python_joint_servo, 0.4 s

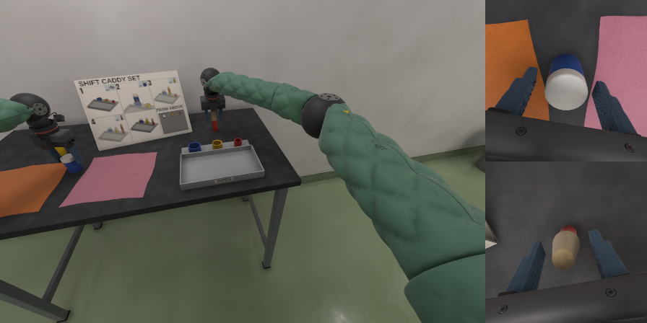R joints 90 -1 -91 49 -98 77 -144, 1020 183 71, 23 6 -97, 26 -96 0, 54. L joints 105 81 -109 95 92 -85 15, 692 692 53, 0 -1 -100, 1 -100 1, 67. Torso joints 594. Base. Camera 150 11 513, 77 2 -64, 4 -100 1
right.servo_j([1.565, -0.019, -1.580, 0.853, -1.715, 1.349, -2.519])
right.gripper.move(0.054)
left.servo_j([1.831, 1.413, -1.907, 1.666, 1.601, -1.477, 0.254])
left.gripper.move(0.067)
torso.move(0.594)
base.move(0.000, 0.000, 0.000)

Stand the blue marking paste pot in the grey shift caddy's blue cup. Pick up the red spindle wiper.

right.servo_j([1.549, -0.028, -1.589, 0.833, -1.724, 1.329, -2.526])
right.gripper.move(0.044)
left.servo_j([1.828, 1.417, -1.906, 1.671, 1.596, -1.468, 0.255])
left.gripper.move(0.057)
